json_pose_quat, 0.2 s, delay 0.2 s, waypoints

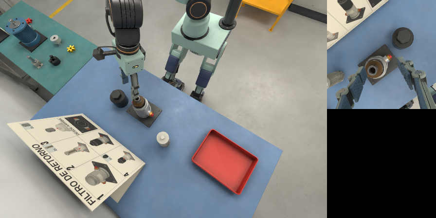R 517 -42 212, 26 -12 -96, -46 -89 -1, 68. Camera 673 250 721, -26 -24 -93, -52 85 -8
{"arm": {"position": [0.517, -0.042, 0.212], "rotation": [0.029, 0.962, -0.234, 0.140], "gripper": 0.068}}

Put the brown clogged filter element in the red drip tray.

{"arm": {"position": [0.508, -0.004, 0.194], "rotation": [0.034, 0.963, -0.202, 0.175]}}
